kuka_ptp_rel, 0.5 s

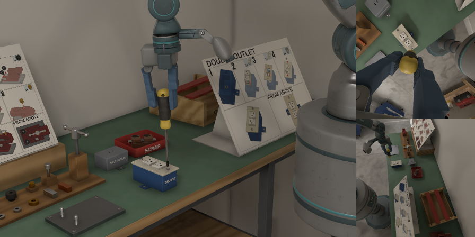R joints -52 23 114 0 45 -80, 322 369 1093, -3 -4 -100, -75 -66 4, 31. Torso joints 305. Base. Camera -756 1248 1555, 72 -60 -34, -65 -76 -1

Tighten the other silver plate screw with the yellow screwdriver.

PTP_REL {A1 -0.01, A2 0.96, A3 0.28, A4 -0.69, A5 -1.32, A6 -9.07}
GRIP(0.2)
